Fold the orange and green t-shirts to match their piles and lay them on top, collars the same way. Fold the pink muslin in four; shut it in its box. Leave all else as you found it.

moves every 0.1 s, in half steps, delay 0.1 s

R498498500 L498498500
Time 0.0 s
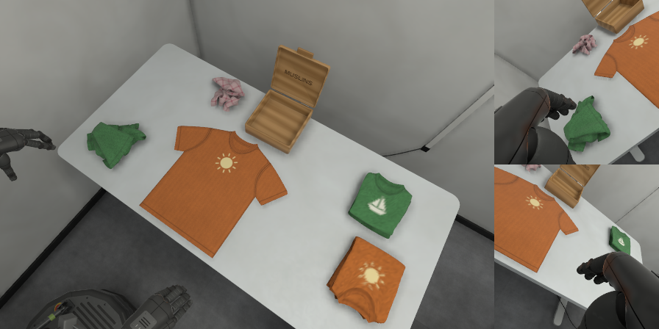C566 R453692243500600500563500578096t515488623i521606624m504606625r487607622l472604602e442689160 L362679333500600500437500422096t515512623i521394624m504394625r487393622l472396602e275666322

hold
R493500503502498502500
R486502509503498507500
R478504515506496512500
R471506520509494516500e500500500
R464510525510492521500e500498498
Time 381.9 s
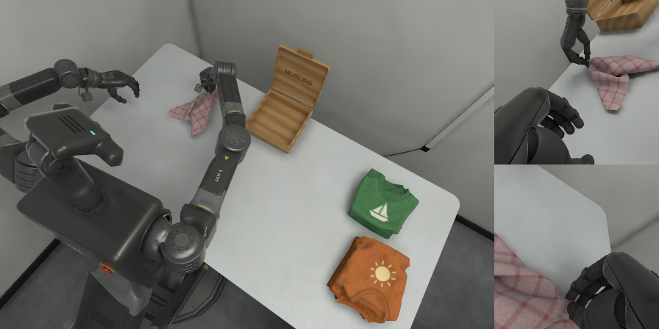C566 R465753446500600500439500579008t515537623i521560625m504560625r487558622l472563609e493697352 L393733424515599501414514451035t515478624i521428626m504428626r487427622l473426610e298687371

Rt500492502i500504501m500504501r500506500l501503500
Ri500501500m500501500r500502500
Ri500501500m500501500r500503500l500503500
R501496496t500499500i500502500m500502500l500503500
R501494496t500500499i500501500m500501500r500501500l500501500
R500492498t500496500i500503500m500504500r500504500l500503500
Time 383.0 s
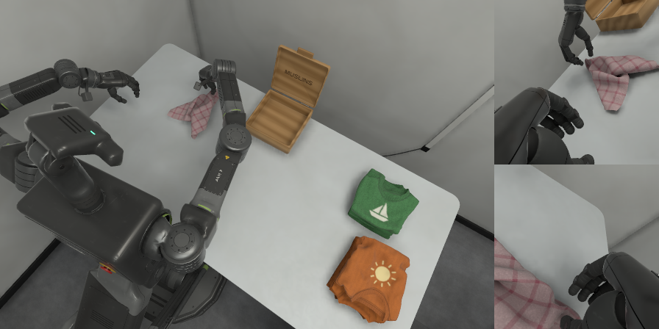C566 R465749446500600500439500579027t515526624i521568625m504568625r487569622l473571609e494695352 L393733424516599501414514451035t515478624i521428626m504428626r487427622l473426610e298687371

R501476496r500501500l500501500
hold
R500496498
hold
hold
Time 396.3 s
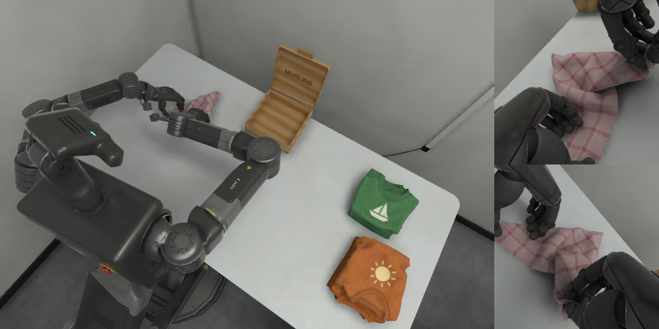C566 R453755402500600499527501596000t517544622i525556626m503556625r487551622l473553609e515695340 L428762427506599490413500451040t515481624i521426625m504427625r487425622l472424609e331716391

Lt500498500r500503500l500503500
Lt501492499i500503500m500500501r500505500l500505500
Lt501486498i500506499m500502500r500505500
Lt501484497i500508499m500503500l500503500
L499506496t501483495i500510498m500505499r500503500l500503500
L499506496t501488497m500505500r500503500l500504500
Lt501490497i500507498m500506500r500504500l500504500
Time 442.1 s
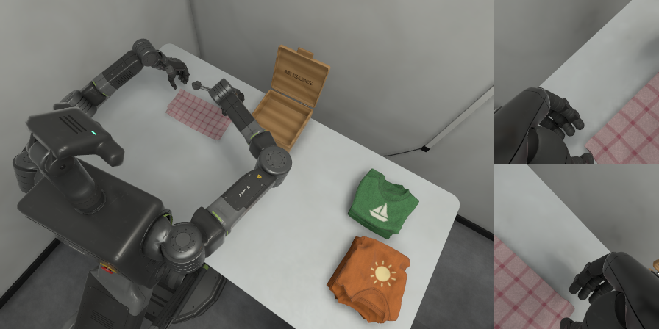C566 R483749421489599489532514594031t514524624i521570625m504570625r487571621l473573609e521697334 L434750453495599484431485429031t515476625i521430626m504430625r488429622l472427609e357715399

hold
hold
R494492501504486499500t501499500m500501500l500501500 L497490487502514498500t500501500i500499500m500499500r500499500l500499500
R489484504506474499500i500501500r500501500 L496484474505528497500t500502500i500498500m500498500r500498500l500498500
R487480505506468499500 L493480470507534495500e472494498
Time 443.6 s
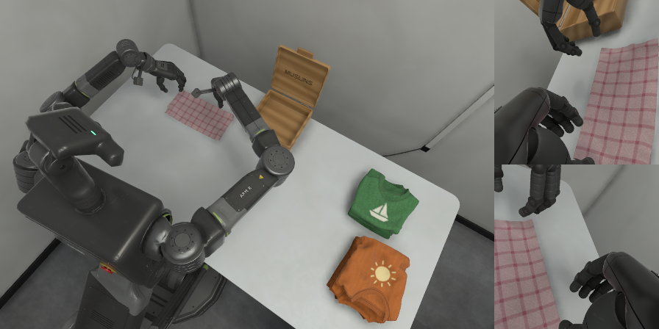C566 R475740425495600498469501595037t515521624i521573625m504573625r487574622l473575609e522695334 L430740437499600502401499488041t514481625i521425626m504425625r487424622l472422609e343714397

R496494499502492500500
hold
hold
R490504506500488500500t500499500i500501500m500501500r500501500l500501500 L515504481502514498500t501501500i500499500m500499500r500499500l500499500
R478510515500472500500t500498500l500502500 L527510463504526499500t501502500m500498500r500498500
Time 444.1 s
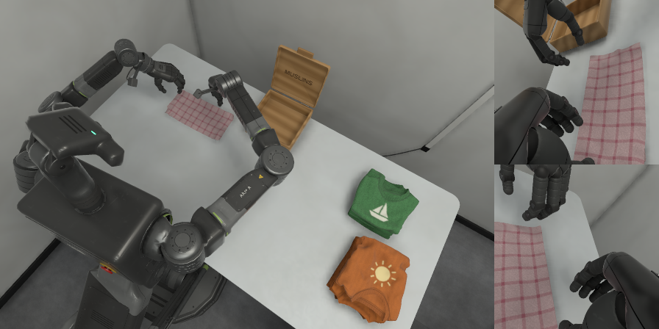C566 R474739426496600499462500592037t515521624i521573625m504573625r487574622l473575609e521696335 L430739436499600504400500495042t514481625i521425626m504425625r487424622l472422609e344715397

R473512520500466502500i500501500m500501500r500501500 L533514454504532499500
R473512519500466502500i500501500m500501500r500501500 L533512456504532499500t500502500i500498500m500498500l500498500
R473512519500464500500i500501500r500501500 L533512454504532499500r500499500
R473512519500464498500t500499500i500502500m500502500r500502500l500501500 L533510454504532499500t500502500i500498500m500498500r500499500l500498500
R473512520500464500500i500501500m500501500r500501500 L535512455504534499500
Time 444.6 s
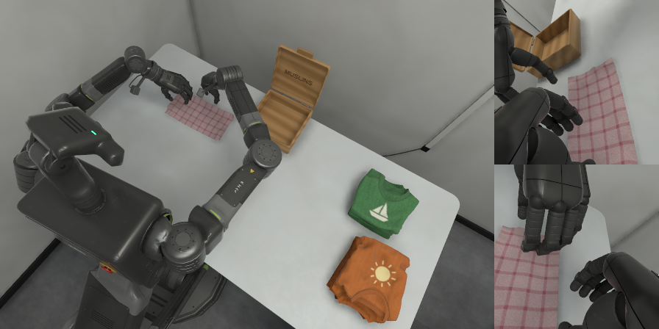C566 R467743432496600496436500576041t515519624i521575625m504575626r487575622l473577609e509698344 L438743425502600507403500523046t515484625i521422626m503422625r487422622l472420609e349718397

R475512519500466500500t500498500i500501500m500501500r500501500l500502500 L535512457505532497500t500502500i500498500r500498500l500499500
R475512519500466500500 L533512456505532497500i500499500
R476510517500468500500 L530512458504530499500
R484504509502478500500 L519506471502520500500
R494500501
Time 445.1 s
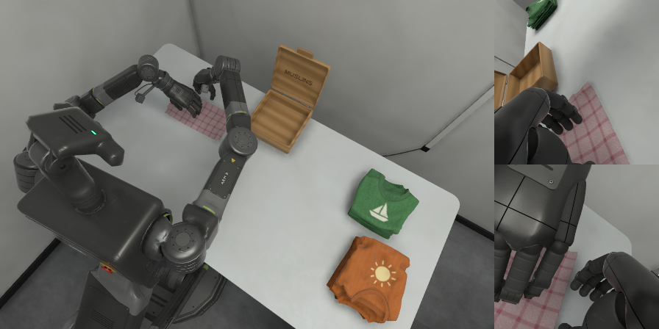C566 R460746437497600495416500554044t515517624i521576625m504576626r487576622l473579609e491696353 L447747414506599510413500550050t515486625i521421626m503421625r487420622l472419609e356720397

hold
hold
hold
hold
hold
R501498494
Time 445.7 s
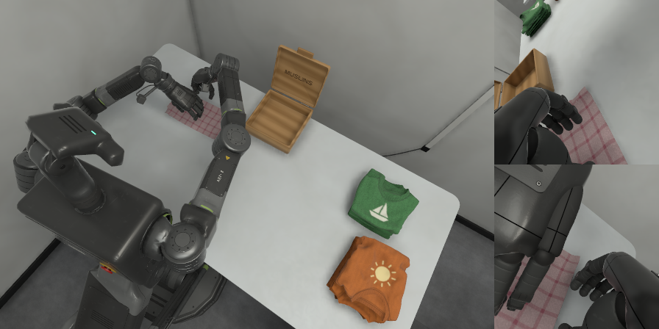C566 R460747437497600495415500553044t515517624i521576625m504576626r487576622l473579609e491696353 L447747414506599510414500551050t515486625i521421626m503421625r487420622l472419609e356720397

hold
hold
R501496496
Re500492502
hold
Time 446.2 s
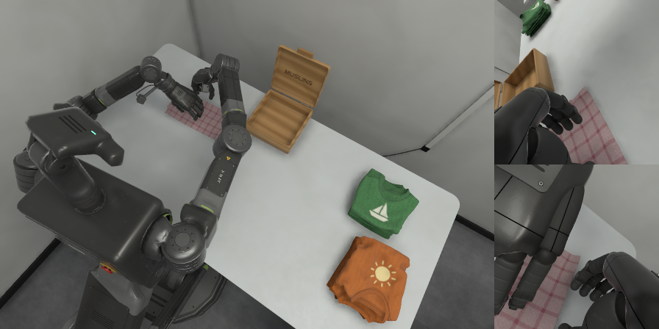C566 R460747437497600495415500553044t515517624i521576625m504576626r487576622l473579609e492696352 L447747414506599510414500551050t515486625i521421626m503421625r487420622l472419609e356720397

R501506496 L502506498
R501524496 L502524498
R501540496e485510503 L501540496
R501544496e483512504 L501544496502500498500
R501542496e478514505 L500544498
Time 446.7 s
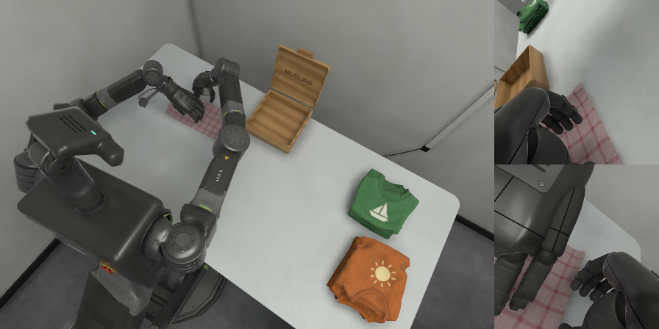C566 R461754437497600495415500553044t515517624i521576625m504576626r487576622l473579609e490698353 L447754414506599510414500551050t515486625i521421626m503421625r487420622l472419609e356723395

R499542496e472518504 L500544498
R499532496e476512505 L501534496
R501514496500498498500e487506503
Re493502503 L500502498
R501496496
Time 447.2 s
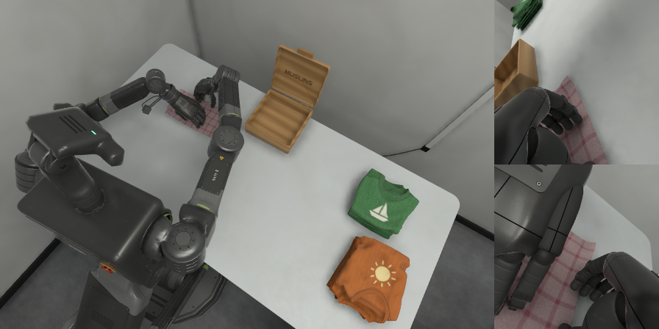C566 R461761437498600495415501552044t515517624i521576625m504576626r487576622l473579609e487700353 L447761414507599511414500551050t515486625i521421626m503421625r487420622l472419609e355726394

hold
hold
hold
R501502496 L500502498
R499504496 L500506498
R499506496 L502508498
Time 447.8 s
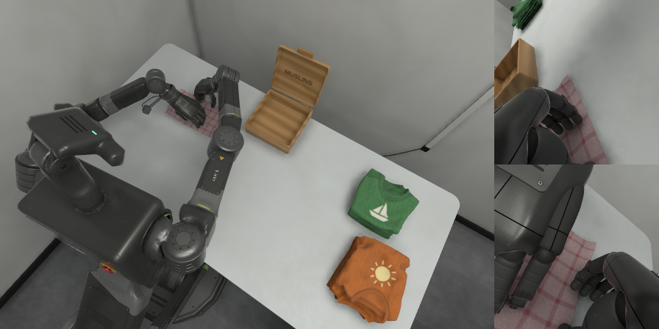C566 R460762437498600495414501552044t515517624i521576625m504576626r487576622l473579609e486701353 L447762414507599511414500551050t515486625i521421626m503421625r487420622l472419609e355726393

R501506496 L502506498
R501506496 L500508500
R501508496m500501500 L500508500
Li500499500
Ri500501500
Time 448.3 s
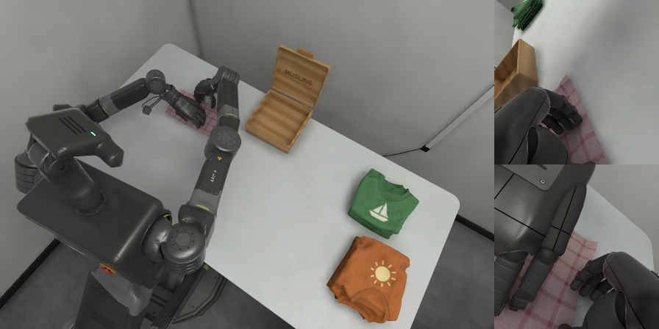C566 R460762437498600496415500552044t515517624i521576625m504576625r487576622l473579609e484701354 L447762414508599511414501551049t515486625i521422625m503421625r487420622l472419609e355727393

Rt501501500 Li500498500
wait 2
Rm500502501
Rt501503500i500499500m500500501r500496500l500496500 Lt500497500i500500501m501501500r500505500l500505500
Rt501509499i500496500m500498500r500495500l500494500 Lt500491499i500504500m501503499r500507500l500506500
Rt501515498i500493499m500497500r500495500 Lt501486498i500507500m500504499
R501506494t501515497i500492499m500496499r500497500l500496500 L500506500t501487498i500508499m500505499r500504500l500503500
Rt501516496i499490498m500494499r500497500l500497500 Lt501486497i500510499m500505499r500503500l500503500
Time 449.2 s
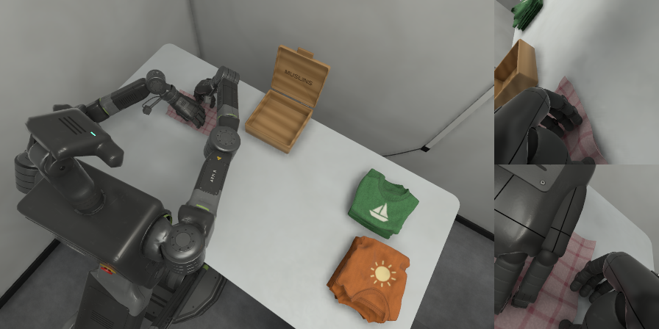C566 R460762437497600496414500552031t516527623i521571625m504574625r487571622l473574609e485701354 L447762414508599510414502551037t516476623i521424625m504424625r487427622l472424609e356727393

Rt501509498m500494500r500496500l500496500 Lt500492499m500505500r500504500l500504500
Rt500506499i500495499m500495500r500496500l500496500 Lt500494499i500506500m500505500r500505500l500505500
R503504495t500501500i500497500m500496500r500496500l500496500 Lt500499500r500505500l500505500
R503506495t499497502i500499501m500498501r500496500l500496500 L498506500t500502501m500503500r500505500l500505500
Rt499495502i500501501 L498508500t499504502r500504500l500504500
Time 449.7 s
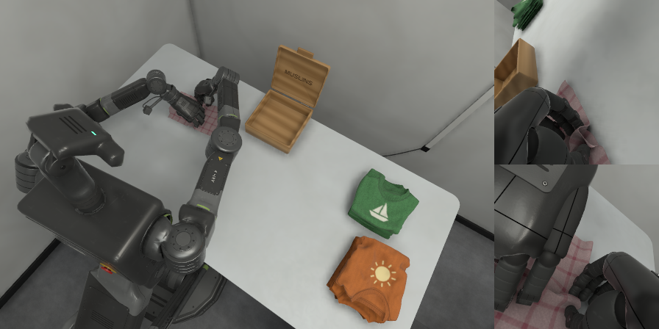C566 R460763437497600496414500552012t516538621i521563623m504567623r487566622l473568609e485701353 L447762414508599511414501551018t516466622i521434624m504431624r487433622l472431609e356727393

Rt499494502r500497500l500497500 Lt499505502i500500501
Ri500502501r500497500l500497500 Li500499501r500502500l501502500
R503508497t500496501r500499500l500499500 Lm500500501r500501500
Rt500495501i500503501m500500501r500502500l500502500 Lt500503500i500498501m500499501r500498500l500498500
Rt500495502i500504501m500502501 Lt500503501i500499501m500501501r500496500l500496500
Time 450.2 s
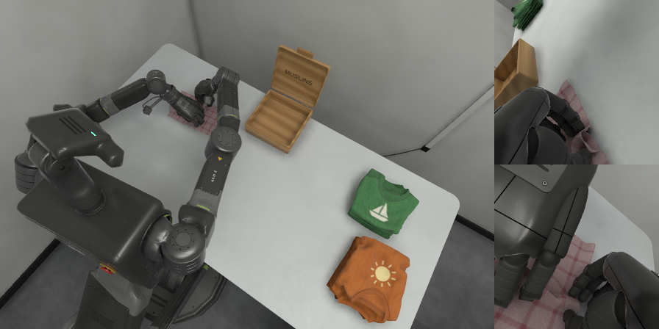C566 R460763437497600496414500552016t516533622i521563624m504566624r487562622l473564609e484701354 L447762414508599511414501551022t515471624i521434624m504432625r487437622l473435609e356727393

Rt500501501i500502501m500501501r501500500l499500500 L498508500m500501500
Rt500506499i500499500m500500501r500499500 Lt500500501i501498501r500499500l500499500
R503506495t500508498i500497500m500498500r500498500l500498500 Lt500494499i500501500m500502499r500505500l500505500
Rt501513495i500493498m500496499r500498500l500498500 Lt501489497i500503499m500503499
Lt501485496i500506499m500504499
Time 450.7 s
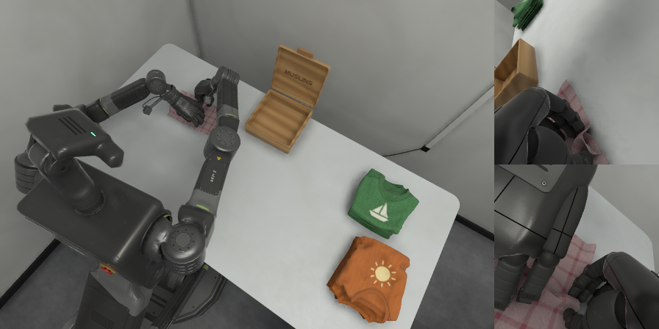C566 R460763437497600496414500552011t516538622i521562624m504565624r487563622l472565609e485701354 L447762414508599511414501551021t515471624i521434625m504434625r487436622l472434609e356727393

Rt502516494i500490497m500495499 Lt502482494i500509498m500505499
R503506497t502513495i500491497m500496499r500499500l500499500 Lt502480492i500511497m500506498r500501500l500501500
Rt502515494i499489497m500496499 Lt502482492i500510497m500507498r500502500l500502500
Rt502515493i499488496m500496499r500498500l500498500 Lt502483492i500510497r500503500l500503500
Rt502516492i499487496m501495499r500498500l500498500 Lt502483492i500511497m500505499
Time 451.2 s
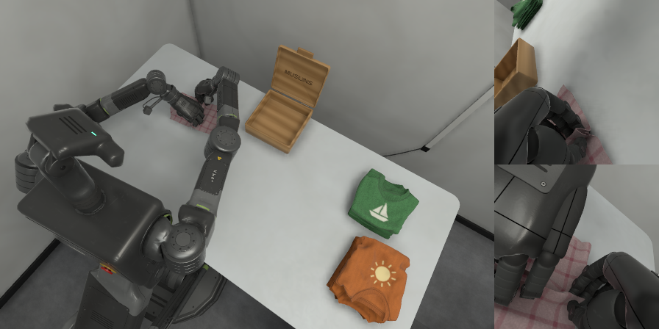C566 R460763437497600496414500552000t516546620i521560624m504561623r488561622l472563609e484701354 L447762414507599511414501551000t516456620i521441623m504441623r487439622l472437609e356727393

Rt502517492r500497500l500497500 L498508498t502482491i499512496r500503500l500502500
Ri500486496m500495499 Lt502481491i499513496m500505498l500502500
Rm500495498 Lm500506498r500502500l500502500
Rt502518491i499485495m500494498r500498500l500498500
Rt502519491i499485494 Lt503480491i500514496m501506498r500502500l500501500
R503508495m500494498r500498500 Lt503479490l500501500
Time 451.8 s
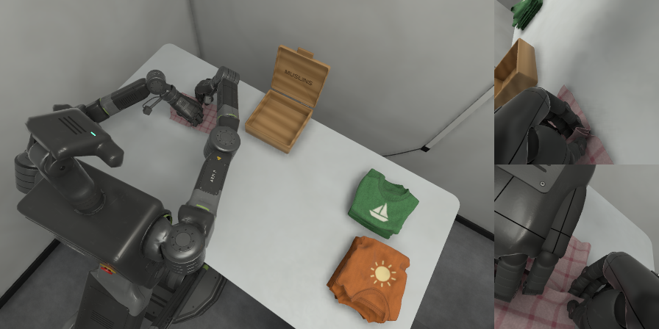C566 R460762437497600496415500552000t516546620i521559625m504559624r488557622l472559609e484701354 L447762414508599511414501551000t516456621i520441624m504442624r487442622l472441609e355727393

R503506495l500499500 Li500515495m501506497r500502499l500502500
Ri498484494 Lm500507497r500502499
Rt502519490m501494497r500499500l500499500 Lt502478489
hold
Ri499483494 Lr500501500
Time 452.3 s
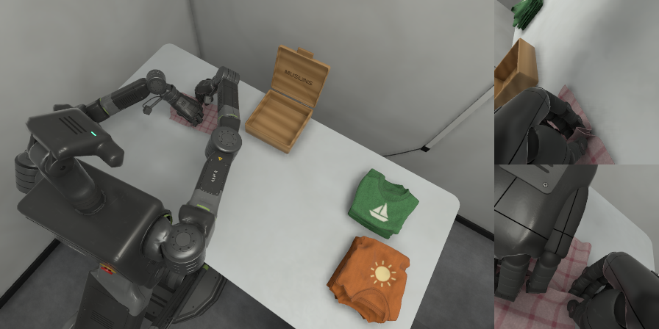C566 R460762437497600496414500552000t516546620i521559625m504558624r488555622l472557609e485701353 L447762414508599511414501551000t516456621i522441624m504443624r487445622l472443609e356727393

Rm500494498
L498508498r500501500
R503502497t503520490m500493498l500499500 L497504497499500504500l500501500
R504496499500502500500i499483493r500499500 L495500497i498515494
R504490499i499482493m501493497 L495494497501500504500t502478489
R504482499t503521489l500499500 L495488497i499516494m501507497r500501500
R503472497 L499474496t503481491i500515495m501506498
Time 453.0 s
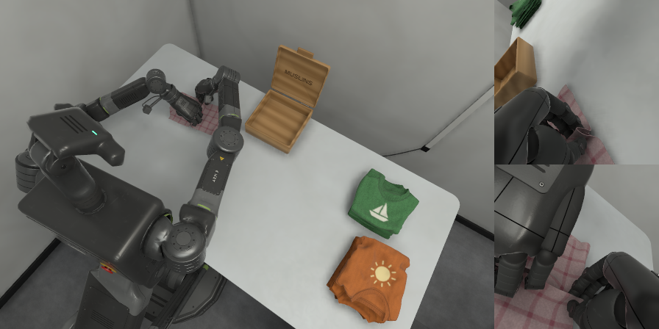C566 R461761437497600495415500553000t516546621i520559625m504557624r488554622l472556609e487701353 L446761414505599511414499551000t516456621i520441625m504443624r487445622l472444609e355726394

R501464494 L501464496t501488495i500511497m500504499
R501462494 L501460496t500493498i500508498m500502500
R501464496 L501464496r501502500l500501500
R498474498 L501476496m500503499r501503500
Lt500491497
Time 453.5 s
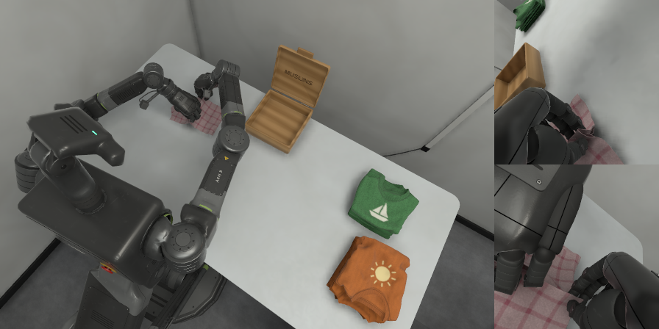C566 R460753437497600496415500552000t516546621i520559625m504557624r488554622l472555609e491698353 L446753414505599511414499551000t516457622i521442625m504443625r488445623l472445609e356723396

R501498496
Lr500502499
hold
R501490496e500490500 L500490498l500501500
R501474494502502498500e515484497 L500474498
R501460494e524478495 L500460498502498498500
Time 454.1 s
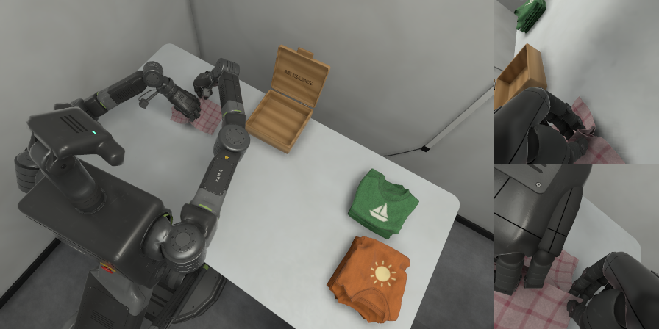C566 R460751437498600496415500553000t516546621i520559625m504557624r488554622l472555609e493696352 L446751414505599511414499551000t516457623i521441625m504444625r487446622l472446609e356722396

R501456494502502498500e521478497 L500456498
R501458496502502498500e515480497 L500458498500498498500
R499454496504502499500e517478496 L502454500500500498500
R499456494504502499500 L500456498502500498500
R499456494502502498500 L503456497503498497500
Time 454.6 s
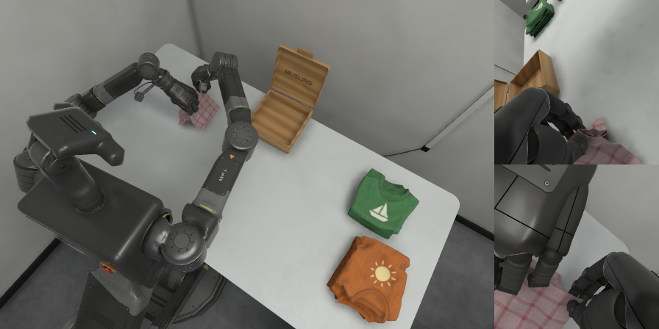C566 R460739437499600499416500555000t516546621i520559625m504557624r488554622l472555609e499690351 L447740414507599512413500550000t516457623i521441625m504443625r488447622l472446609e356718398

R501458496504502499500 L502458498502498498500
R505456497506504499500 L504456499504496499500
R509456498508504500500 L508456500507496497500
R511456496508504500500 L511456498509496498500
R509456498508506500500 L511454498509496498500
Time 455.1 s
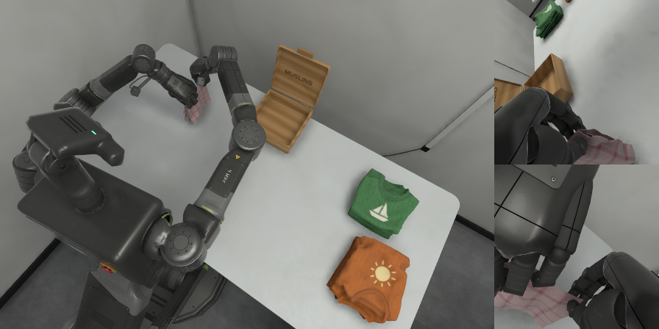C566 R462729437500600505418498557000t516546621i520559625m504557624r488554622l472555609e504686349 L448729415509598517412499547000t516457623i521441625m504443625r488447622l472446609e358713401

R509456498508506500500 L509458498508496500500
R509456498508504500500 L509458498508496500500
R509456498508504500500 L509456498509496498500
R507466497506504499500 L507464497507496497500i499508497
R503482497
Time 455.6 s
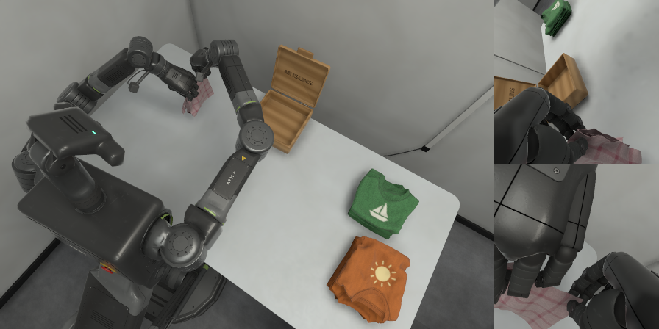C566 R464718437501599511420494560000t516546621i520559625m504557624r488554622l472555609e509681346 L450718415509597524410498544000t516457623i521441625m504443625r488447622l472446609e360708403

hold
L500498498
L500498498
hold
hold
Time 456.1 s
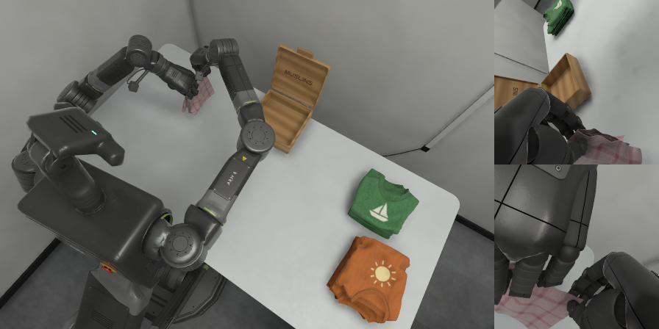C566 R464718437501599512421494560000t516546621i520559625m504557624r488554622l472555609e509681346 L450718415509597525410497543000t516457623i521441625m504443625r488447622l472446609e360708403

hold
R500498498 L500498498
hold
hold
B500498500
